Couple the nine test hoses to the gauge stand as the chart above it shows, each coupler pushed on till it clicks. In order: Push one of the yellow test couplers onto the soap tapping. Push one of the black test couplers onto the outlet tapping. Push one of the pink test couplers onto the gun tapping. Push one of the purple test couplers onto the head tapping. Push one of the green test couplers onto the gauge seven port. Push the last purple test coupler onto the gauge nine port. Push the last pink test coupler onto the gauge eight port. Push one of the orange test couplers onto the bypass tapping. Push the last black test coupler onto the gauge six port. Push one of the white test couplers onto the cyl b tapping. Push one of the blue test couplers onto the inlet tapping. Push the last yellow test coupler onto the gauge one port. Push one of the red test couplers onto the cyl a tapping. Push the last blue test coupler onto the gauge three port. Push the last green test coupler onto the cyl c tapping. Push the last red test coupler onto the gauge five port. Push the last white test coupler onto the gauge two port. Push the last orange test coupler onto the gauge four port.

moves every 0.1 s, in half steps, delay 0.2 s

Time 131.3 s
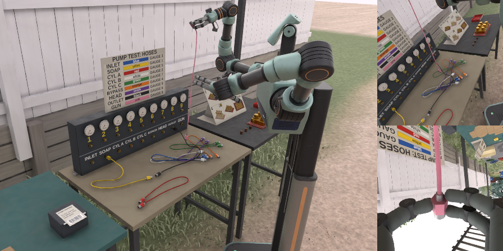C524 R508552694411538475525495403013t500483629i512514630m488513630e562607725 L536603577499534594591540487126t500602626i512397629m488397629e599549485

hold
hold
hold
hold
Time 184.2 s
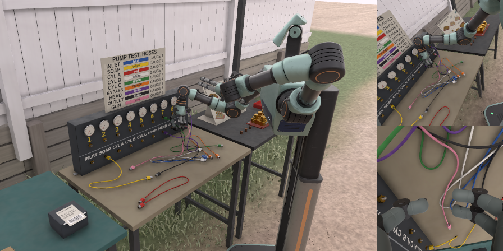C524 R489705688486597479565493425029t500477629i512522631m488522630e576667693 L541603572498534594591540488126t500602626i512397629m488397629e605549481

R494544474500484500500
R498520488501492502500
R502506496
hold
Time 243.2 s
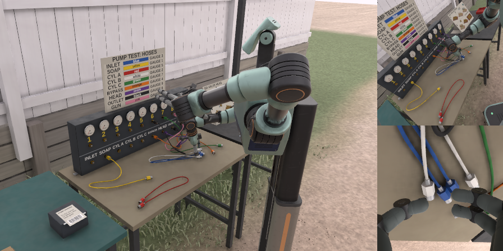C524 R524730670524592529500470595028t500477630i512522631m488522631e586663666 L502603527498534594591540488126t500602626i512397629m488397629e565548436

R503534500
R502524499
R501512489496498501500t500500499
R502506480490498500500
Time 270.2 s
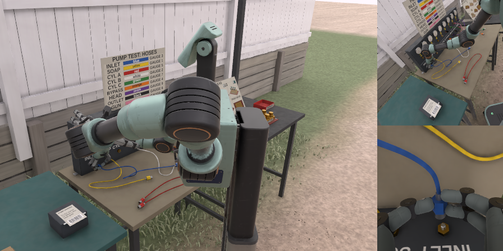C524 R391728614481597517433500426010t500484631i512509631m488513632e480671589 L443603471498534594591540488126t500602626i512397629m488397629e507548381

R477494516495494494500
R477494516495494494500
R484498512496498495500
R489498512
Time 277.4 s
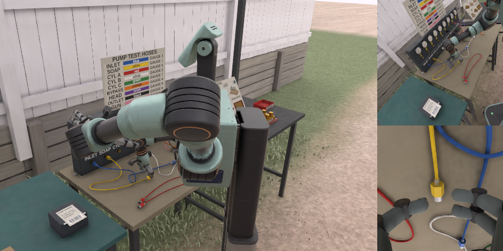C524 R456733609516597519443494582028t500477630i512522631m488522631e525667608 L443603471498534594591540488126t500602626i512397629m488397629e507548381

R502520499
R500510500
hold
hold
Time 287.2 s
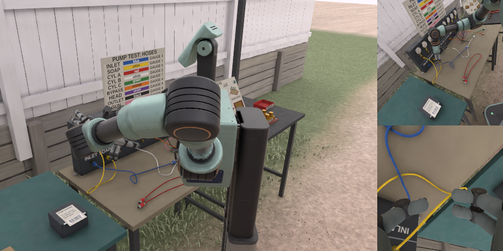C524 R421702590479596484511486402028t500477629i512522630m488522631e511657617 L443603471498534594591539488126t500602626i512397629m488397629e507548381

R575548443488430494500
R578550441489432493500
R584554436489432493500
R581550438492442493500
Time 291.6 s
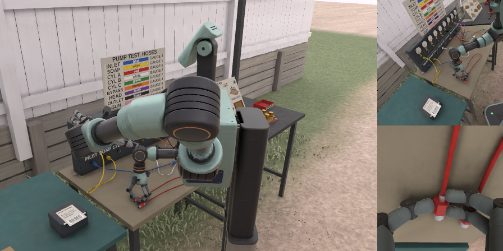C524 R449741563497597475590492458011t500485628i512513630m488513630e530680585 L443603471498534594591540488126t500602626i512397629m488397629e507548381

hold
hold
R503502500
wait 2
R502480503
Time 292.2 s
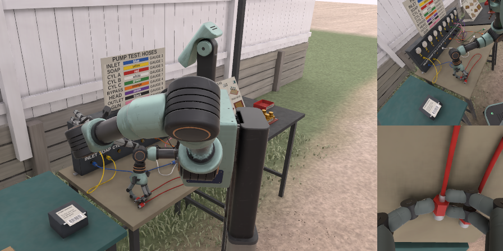C524 R449741563496597475590492458011t500485628i512513630m488513630e530680585 L443603471498534594591540488126t500602626i512397629m488397629e507548381

R501458507500502500500
R496436527501512502500
R490430552501524502500
R481444582501540502500
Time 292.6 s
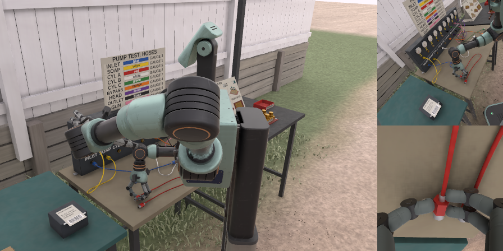C524 R449737564496597475590492457011t500485628i512513630m488513631e530679588 L443603471498534594591539488126t500602626i512397629m488397629e507548381

R474468602500552503500
R471480612500562503500
R472482606501566502500
R474482602501568502500
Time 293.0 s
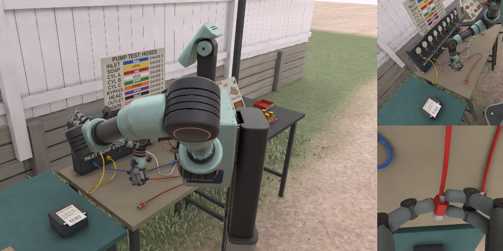C524 R445726580489597478575494434011t500485628i512513630m488513631e528662612 L443603471498534594591540488126t500602626i512397629m488397629e507548381

R476484598504568502500
R476486595504568502500
R476486595503568500500
R476484601503568500500
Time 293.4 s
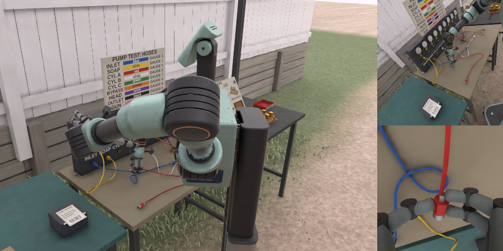C524 R439723603479597488535496406011t500485629i512513630m488513631e524639628 L443603471498534594591540488126t500602626i512397629m488397629e507548381

R472488604503566500500
R470504610506566501500
R470524603504558499500
R462536591503548500500
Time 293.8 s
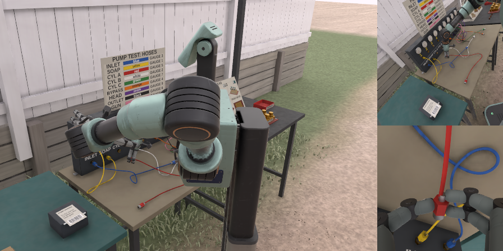C524 R433720625476597501485498401011t500485629i512513630m488513631e519632631 L443603471498534594591540488126t500602626i512397629m488397629e507548381

R455536572503534500500
R457526549502518499500
R467514529502506499500
R483504511
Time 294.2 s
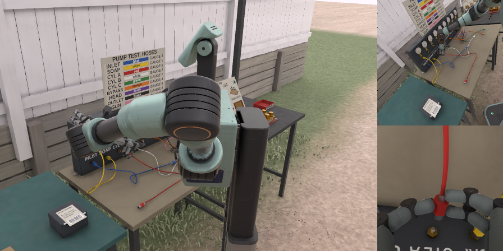C524 R425726645479597511451499413011t500485629i512513630m488513631e513651621 L443603471498534594591540488126t500602626i512397629m488397629e507548381

R496498501
hold
hold
R502498499
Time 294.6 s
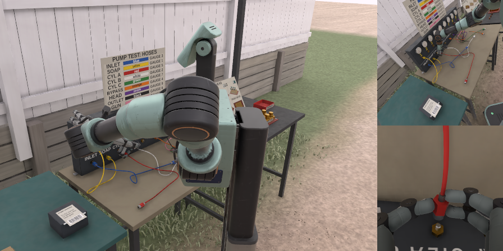C524 R420729649480597512449500414011t500485629i512513630m488513631e506656618 L443603471498534594591539488126t500602626i512397629m488397629e507548381

hold
hold
R500496497
hold
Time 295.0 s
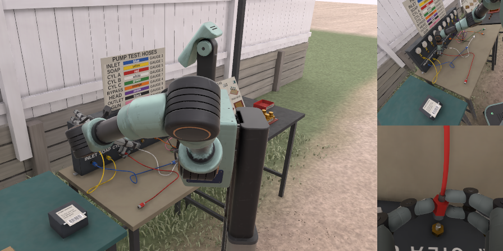C524 R420729649480597512449500414011t500485629i512513630m488513631e506656617 L443603471498534594591540488126t500602626i512397629m488397629e507548381

hold
hold
hold
R494498505
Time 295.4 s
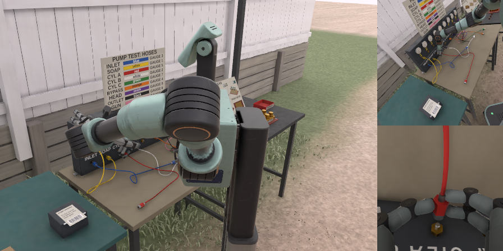C524 R420728649480597512449500414011t500485629i512513630m488513631e506656617 L443603471498534594591540488126t500602626i512397629m488397629e507548381

R485496510501500502500
R483496511
R486496511
R489498509
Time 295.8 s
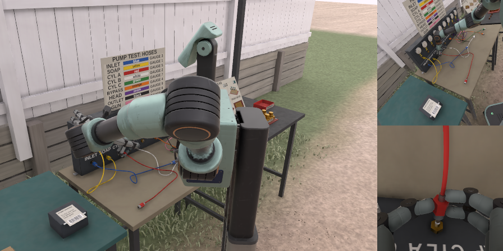C524 R417728651479597512449500414011t500485629i512513630m488513631e504657617 L443603471498534594591540488126t500602626i512397629m488397629e507548381

R491498507
R492496506
R491496507
R487498510
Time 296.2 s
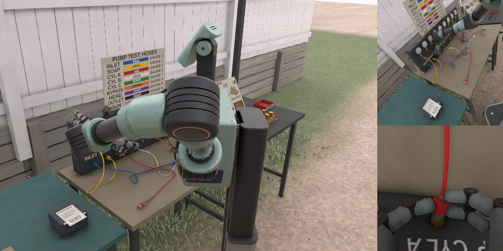C524 R415728653479597512449500414011t500485629i512513630m488513630e500658615 L443603471498534594591540488126t500602626i512397629m488397629e507548381

R486498511
R486496514
R484496515
R486498514
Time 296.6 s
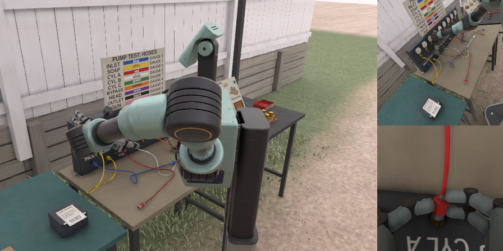C524 R414728653480597512449500414011t500485628i512513630m488513630e497658614 L444603471498534594591540488126t500602626i512397629m488397629e507548381

hold
R493496508
R498496501
R503498498
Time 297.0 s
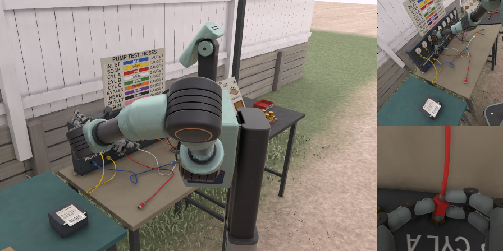C524 R413728654479597512449500414011t500485629i512513630m488513630e495658613 L444603470498534594591540488126t500602626i512397629m488397629e507548381

R508498494
R508498494
R507498492
hold
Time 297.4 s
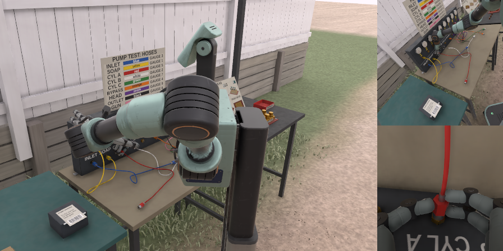C524 R413728654479597513449500414011t500485629i512513630m488513631e498658614 L443603472498534594591539488126t500602626i512397629m488397629e507548381

hold
R503496498500500500500
hold
hold
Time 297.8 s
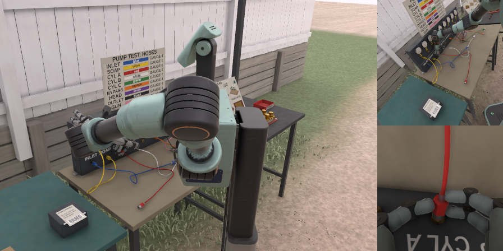C524 R413728654479597513449500414011t500485629i512513630m488513631e498658615 L443603472498534594591540488126t500602626i512397629m488397629e507548381

hold
R503496498
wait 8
Rt500513492i500489494m500488493
Rt500506496i500496497m500495496
Rt500496501i500505500m500505499
Rt500492502i500509501m500509500
Rt500491502i500509500m500509500
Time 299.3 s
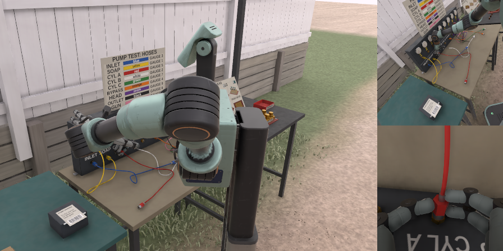C524 R413728654479597513449500414011t500485629i512513630m488513631e497658614 L443603471498534594591539488126t500602626i512397629m488397629e507548381

R502498499t500494500i500506500
Rt500498499i500502500m500502500
hold
Rt500501500
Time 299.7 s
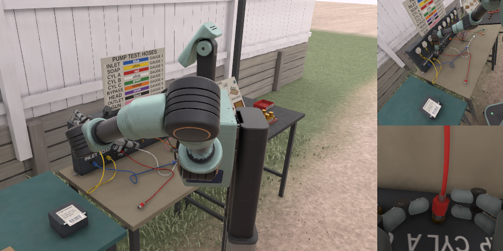C524 R413728654479597513449500414029t500476630i512522630m488522630e498658614 L443603471498534594591540488126t500602626i512397629m488397629e507548381

hold
R502496499
hold
hold
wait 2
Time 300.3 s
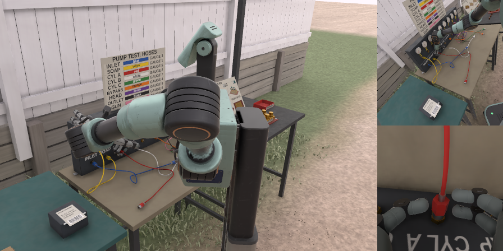C524 R413728654479597513449500414028t500477630i512522630m488523630e497658614 L443603471498534594591540488126t500602626i512397629m488397629e507548381

R503496500
R504496499
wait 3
R517484486
R532470472500502500500
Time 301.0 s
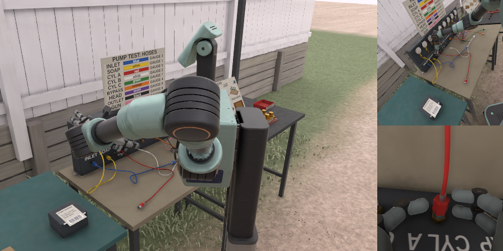C524 R413728654479597513449500414028t500477630i512522630m488523630e498658615 L443603471498534594591540488126t500602626i512397629m488397629e507548381

R542458466500516500500
R544456465498534501500
R544462465498550501500
R542474469497560500500
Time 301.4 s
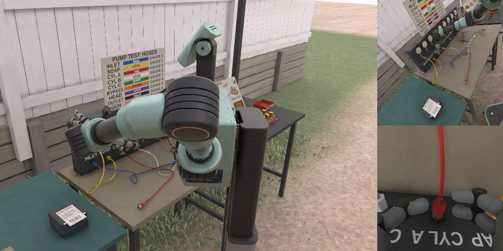C524 R419723650479597514445500416028t500477630i512522630m488523630e506654619 L443603471498534594591539488126t500602626i512397629m488397629e507548381

R540486470496566501500
R539494472497570502500
R540500473498572501500
R540502473498574501500
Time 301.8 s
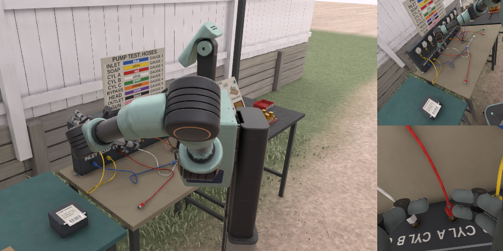C524 R427717643486597520416499446028t500477630i512522630m488523630e514646625 L443603471498534594591539488126t500602626i512397629m488397629e507548381

R539506475500574503500
R537508476500572503500
R537512476500574503500
R536514474500574503500
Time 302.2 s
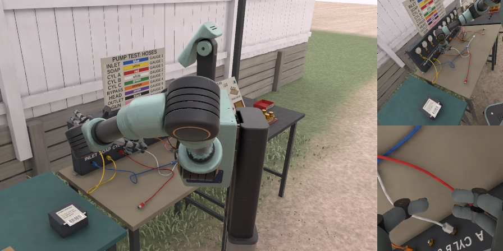C524 R436718638496597525400497496028t500477630i512522630m488523630e516647624 L443603471498534594591540488126t500602626i512397629m488397629e507548381

R537518473501574502500
R540518473501572502500
R543518471501570502500
R543520471501564502500
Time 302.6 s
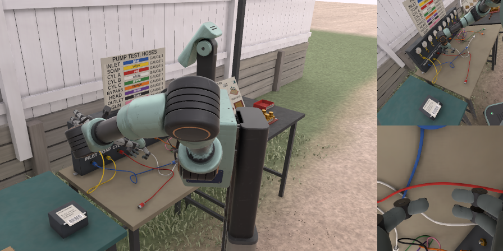C524 R443722632508597524413495549028t500477630i512522630m488523630e517651622 L443603471498534594591540488126t500602626i512397629m488397629e507548381

R539518475501550502500
R532514480501534502500
R518506488500516500500
hold
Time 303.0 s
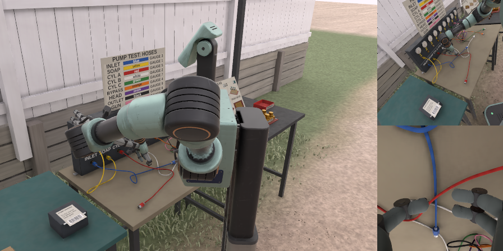C524 R452726626516597519443493582028t500477630i512522630m488523630e520653620 L443603471498534594591540488126t500602626i512397629m488397629e507548381

R502500499500502500500
hold
hold
B499500500
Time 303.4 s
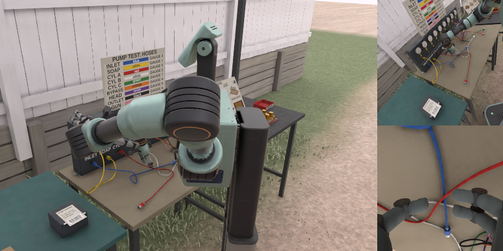C524 R454727625518597518450493586028t500477630i512522630m488523630e521653620 L443603471498534594591540488126t500602626i512397629m488397629e507548381

B493495500
B483486500
B471476500
B462469500
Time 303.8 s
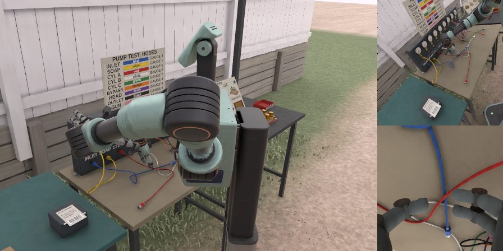C524 R455727625518597518450493586028t500477630i512522630m488523630e522653621 L443603471498534594591539488126t500602626i512397629m488397629e508548381

R512500508 B456464500
B454463500
B458466500
B465472500
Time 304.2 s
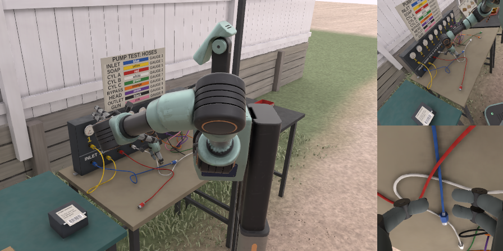C524 R470727637518597518450493586028t500477630i512522630m488523630e538652633 L459603484498534594591540488126t500602626i512397629m488397629e524549393

B476480500
B488490500
hold
hold
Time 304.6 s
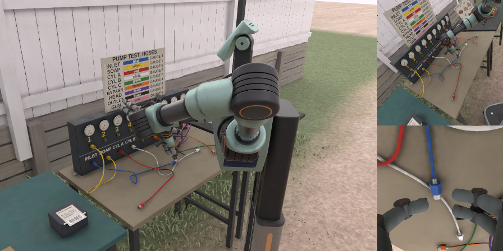C524 R487727651517597518450493586028t500477630i512522630m488523630e554653645 L477603498497534594591540488126t500602626i512397629m488397629e539549406

hold
hold
hold
hold
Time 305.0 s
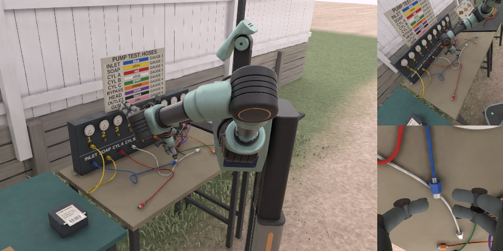C524 R486727649518597518450493586028t500477630i512522630m488523630e553653645 L474603496498534594591539488126t500602626i512397629m488397629e539548406

hold
hold
hold
R504506499502498499500
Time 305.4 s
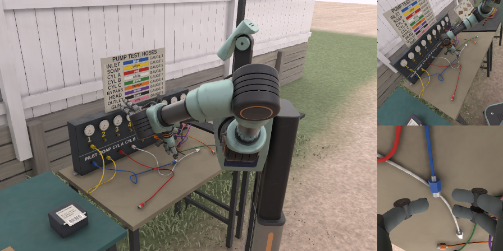C524 R487727650518597518450493586028t500477630i512522630m488523630e553653645 L476603497498534594591540488126t500602626i512397629m488397629e539548406

R508516501502496496500
R511530501505494493500
R511538501507494492500
R509540498505496493500
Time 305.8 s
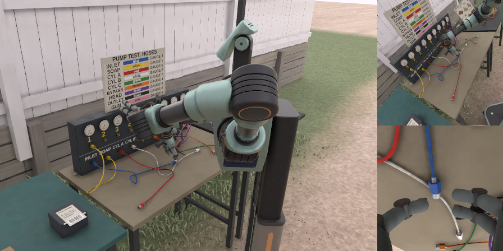C524 R487729650519596519448493585028t500477630i512522630m488523630e554655644 L475603496498534594591539488126t500602626i512397629m488397629e539548406

R506536498
R502528499
R502518499
R502508499
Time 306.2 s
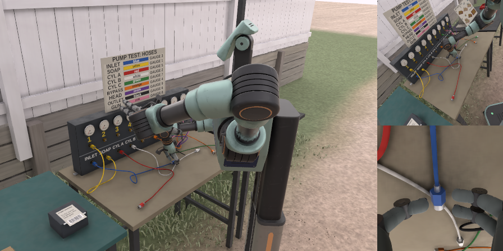C524 R488738650523595523446493584028t500477630i512522630m488523630e553664636 L475603496498534594591540488126t500602626i512397629m488397629e539548406

hold
hold
Rt500503500i500496500m500496500
Rt500504500i500495500
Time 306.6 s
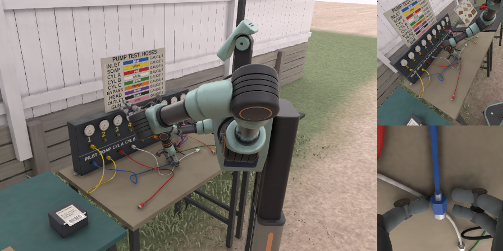C524 R488740650523595523446493584028t500478629i512522630m488523630e553666634 L475603496498534594591540488126t500602626i512397629m488397629e539548406

Ri500495500m500495500
Ri500495500m500495500
Rt500502500i500495500m500495500
Rt500503500i500495500m500500501
